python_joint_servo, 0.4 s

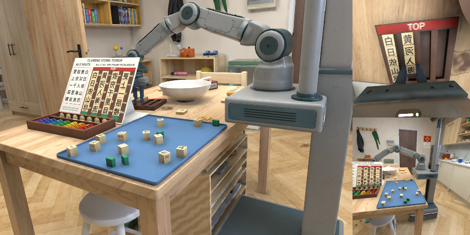R joints 8 65 16 61 -18 56 -93, 727 -2 37, 1 0 -100, -98 -21 0, 23. Torso joints 496. Base. Camera -159 1058 334, 51 -81 -28, -85 -52 -5
arm.servo_j([0.135, 1.131, 0.275, 1.068, -0.307, 0.973, -1.624])
arm.gripper.move(0.023)
torso.move(0.496)
base.move(0.000, 0.000, 0.000)

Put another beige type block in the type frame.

arm.servo_j([0.139, 1.131, 0.278, 1.073, -0.309, 0.968, -1.633])
arm.gripper.move(0.038)
